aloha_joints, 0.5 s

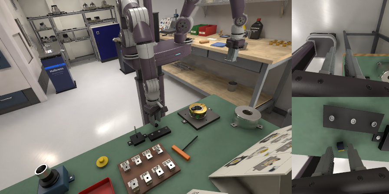R joints 9 21 79 69 1 12 154, 355 -233 885, 0 0 -100, 29 -96 0, 34. L joints 40 20 21 120 0 20 -140, 295 387 1059, 0 0 -100, 99 -17 0, 24. Torso joints 855. Base. Camera 874 -485 1420, -78 32 -54, 45 89 -12
[0.701, 0.345, 0.361, 2.090, -0.003, 0.349, -2.438, 0.26, 0.154, 0.364, 1.370, 1.203, 0.016, 0.201, 2.682, 0.36, 0.855, 0.000, 0.000, 0.000]

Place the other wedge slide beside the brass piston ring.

[0.702, 0.345, 0.361, 2.090, -0.004, 0.349, -2.438, 0.26, 0.155, 0.430, 1.374, 1.159, 0.015, 0.170, 2.681, 0.36, 0.855, 0.000, 0.000, -0.001]
